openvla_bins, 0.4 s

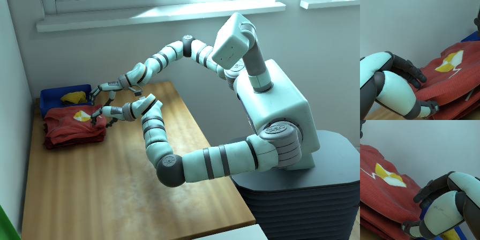R -315 -60 1384, -49 83 27, -82 -34 -45, 32, tips 13 17 104, 18 62 105, 3 62 105. L -281 11 1272, -55 56 62, 83 35 42, 33, tips 13 -16 104, 18 -62 105, 4 -62 105. Base. Camera 1536, 0 -85 -53

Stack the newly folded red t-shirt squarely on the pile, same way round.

142 119 126 130 133 121 101 128 128 128 128 128 128 128 128 128 142 119 127 130 130 126 103 128 128 128 128 128 128 128 128 128 128 128 128
